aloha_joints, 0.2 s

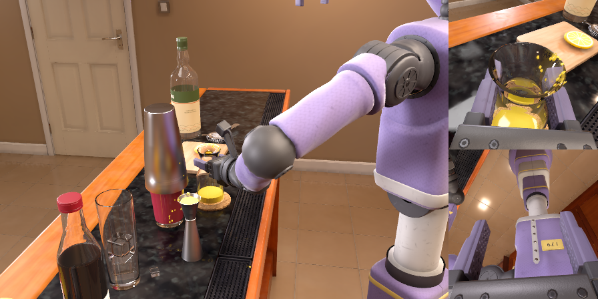R joints 148 -12 -133 41 -17 107 -139, 326 36 456, 0 0 -100, 0 -100 0, 68. L joints 10 71 -55 106 -63 -46 -49, 383 295 109, 99 3 -12, 3 -100 -1, 42. Torso joints 579. Camera -422 791 538, 76 -52 -39, -57 -82 -2
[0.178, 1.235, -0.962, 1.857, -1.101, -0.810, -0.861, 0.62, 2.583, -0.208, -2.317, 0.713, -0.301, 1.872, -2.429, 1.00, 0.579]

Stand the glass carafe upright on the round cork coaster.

[0.182, 1.233, -0.962, 1.846, -1.106, -0.791, -0.847, 1.00, 2.579, -0.210, -2.318, 0.705, -0.302, 1.876, -2.431, 1.00, 0.579]
